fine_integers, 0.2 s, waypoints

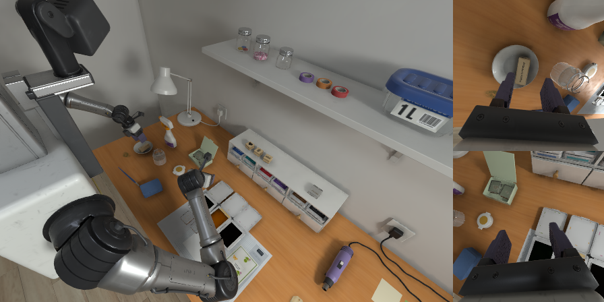R 447 -47 163, 61 36 -70, 50 -87 0, 70. L 372 434 96, 25 -23 -94, 22 -93 28, 49. Base. Camera 112 -497 899, 50 49 -71, 73 -68 5
44729,-4708,16319,-26356,-7024,-10974,7000,37163,43433,9571,28362,3711,3186,4885,0,0,0

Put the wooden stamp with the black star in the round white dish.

44728,-4726,16318,-26362,-7025,-10974,7000,36779,42902,12486,29468,4340,4098,4877,-1,-1,0
